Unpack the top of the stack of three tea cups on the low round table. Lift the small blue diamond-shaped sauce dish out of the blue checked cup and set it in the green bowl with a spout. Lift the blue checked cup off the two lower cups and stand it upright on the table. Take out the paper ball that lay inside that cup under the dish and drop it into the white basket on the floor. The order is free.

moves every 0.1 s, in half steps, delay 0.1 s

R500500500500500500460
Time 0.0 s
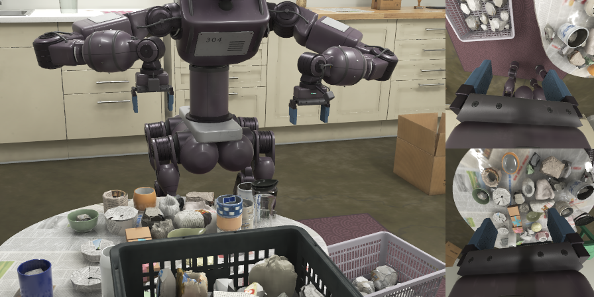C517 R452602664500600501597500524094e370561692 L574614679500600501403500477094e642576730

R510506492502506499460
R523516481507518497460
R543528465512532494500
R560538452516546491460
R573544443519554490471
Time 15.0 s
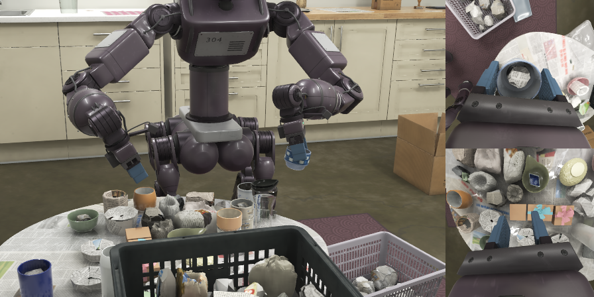C517 R448635611543588519541500409042e395591682 L567633645524597490486493401071e611601714

L599570560483446537500e559540637
L592576554478448540500e546536640
L583578548476450542500
L581578548474452541500
L580576545474454541500
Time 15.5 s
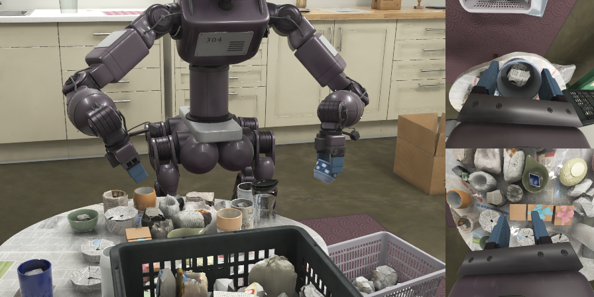C517 R448635611543588519541500409042e395591682 L591650659497598480536483408071e625611748

L580576545474454541500
L580576545474452541500
L580578545474452541500
L578574543472456543500
L575570538466460541500
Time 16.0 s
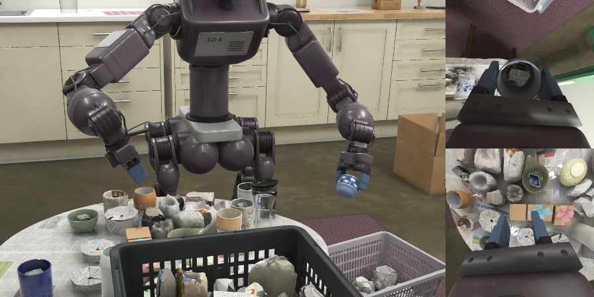C517 R448635611543588519541500409042e395591682 L611669671477586454575486436071e621618778

L565560531458468538500
L553550527453474534500
L543536518448478531500
L536530514447480527500
L528522511443482526500
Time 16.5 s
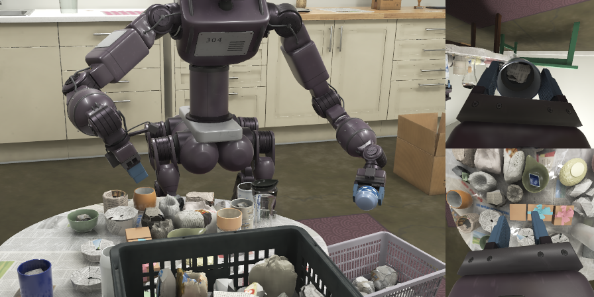C517 R448635611543588519541500409042e395591682 L628682679470554421593496462071e608625788

L524518510439486523500
L521514509440488521500
L517510506445488518500
L512504503454490514500
L510502502463494510500
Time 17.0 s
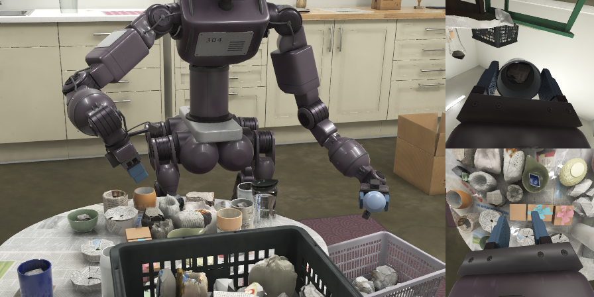C517 R448635611543588519541500409042e395591682 L635687682476503403597499476071e594632771

L506500499476498507500
hold
L500498498498500500500
hold
hold
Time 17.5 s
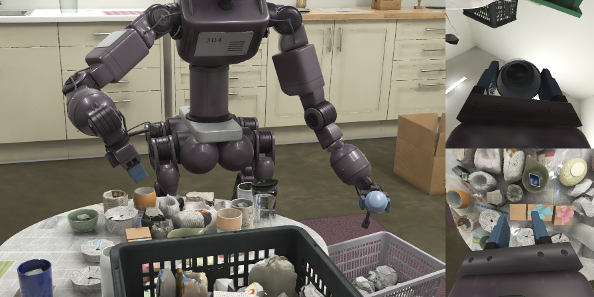C517 R448635611543588519541500409042e395591682 L636688682480484403598500480071e599629759

hold
L493494494509506496500
L486488489519512488500
L477480482531518481500
L474474478536522476500
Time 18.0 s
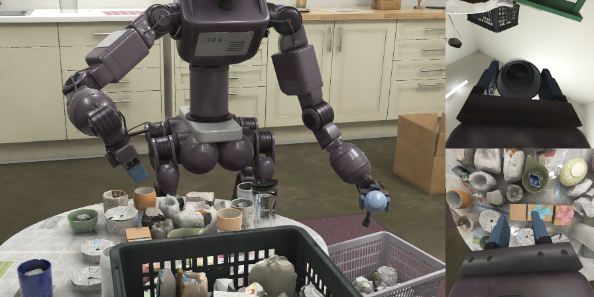C517 R448635611543588519541500409042e395591682 L635687681476491403597498476071e596631764

L469470474543526473500
L467468474548528470500
L467468474551530467500
L467468474551530467500
L467468472547532464500
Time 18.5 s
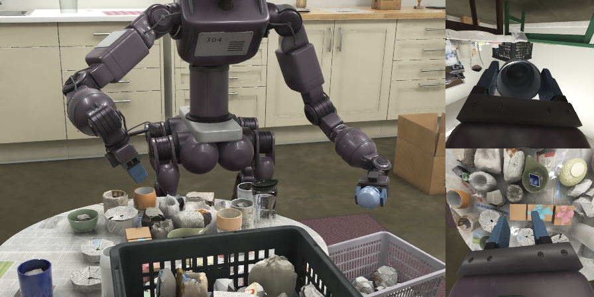C517 R448635611543588519541500409042e395591682 L627680675459535416587489453071e603628780

L466468472545534463500
L464468469540538462500
L463470467536540459500
L463474465528544457500
L462474460522546456500
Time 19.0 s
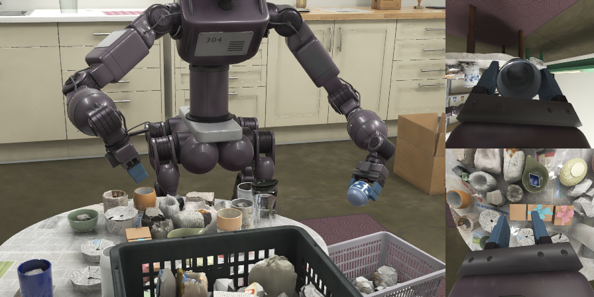C517 R448635611543588519541500409042e395591682 L617673667457575451564487424071e624616772

L460478460516550458500
L460482458509552459500
L462488460503554460500
L464488459499556461500
L464490459496556464500
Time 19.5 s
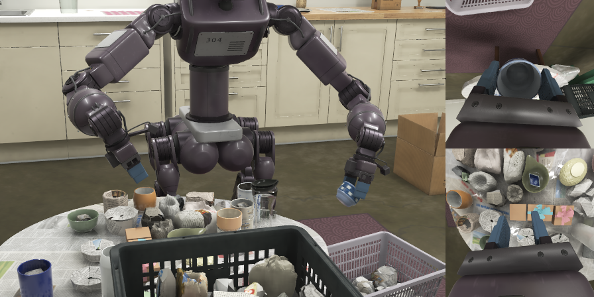C517 R448635611543588519541500409042e395591682 L608668657474594476519481404071e628609753

L464492459494558466500
L464496461491558467500
L466494459489558467500
L464494459489558467500
L465494457491558467500
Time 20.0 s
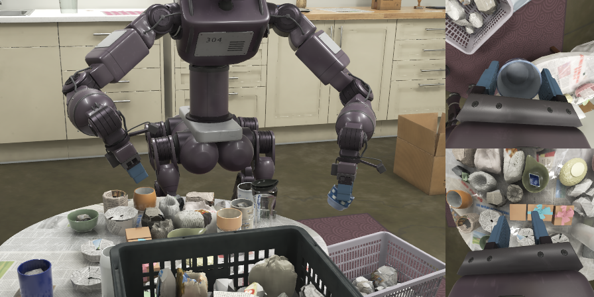C517 R448635611543588519541500409042e395591682 L599667647493598479464478409071e626606738

L461496456491558467500
L458494451491558469500e481484448
L452494450490560471500e477484448
L451494444490560473500e473484447
L444500442489562477500e465488447
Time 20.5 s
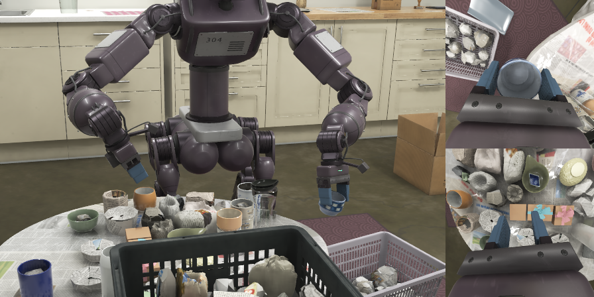C517 R448635611543588519541500409042e395591682 L589666636507595470420488442071e621602725

L437502434488564479500e460488443
L428504428491566486500
L425506425492566492500
L426512430495562497500
L432520437494554499500
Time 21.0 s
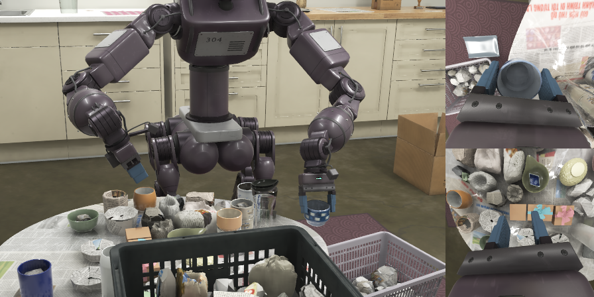C517 R448635611543588519541500409042e395591682 L573667619502591459400499495071e610599711

L451536454496538499500
L471552473498524500500
L490550491
L496538499
L501526502
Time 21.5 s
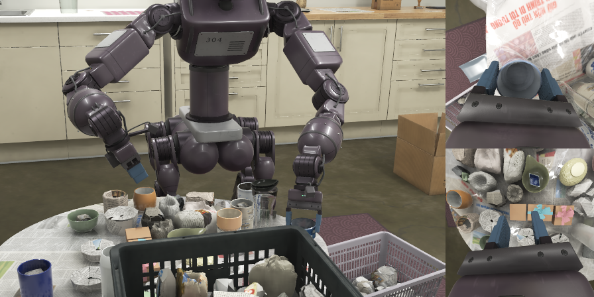C517 R448635611543588519541500409042e395591682 L562677608489590458403500525071e594600702

L500520502
L502512500
hold
hold
L500502500500500500517
